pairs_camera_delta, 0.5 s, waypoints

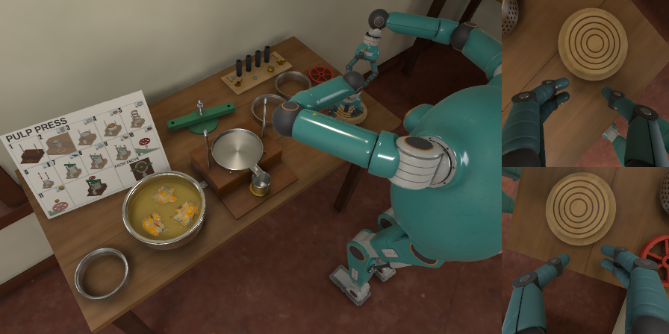R 430 -348 1479, -14 80 58, -83 -41 37, 46, tips 0 -32 146, 12 31 147, -12 31 147. L 346 -201 1376, 13 26 96, 97 16 -17, 47, tips 0 32 146, 12 -31 147, -12 -31 147. Base. Camera 1104, 2 -56 -83

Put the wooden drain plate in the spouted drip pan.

R: position x=+0 y=+0 z=+0 grip=+1 thumb thumb_x=+0 thumb_y=+0 thumb_z=+0 index index_x=+0 index_y=+0 index_z=+0 middle middle_x=+0 middle_y=+0 middle_z=+0 | L: position x=+2 y=+1 z=+4 rotation rx=+0.4 ry=+0.1 rz=+0.4 grip=-1 thumb thumb_x=+0 thumb_y=+0 thumb_z=+0 index index_x=+0 index_y=+0 index_z=+0 middle middle_x=+0 middle_y=+3 middle_z=+0 | base forward=+0 left=+0 turn_left=+0.0
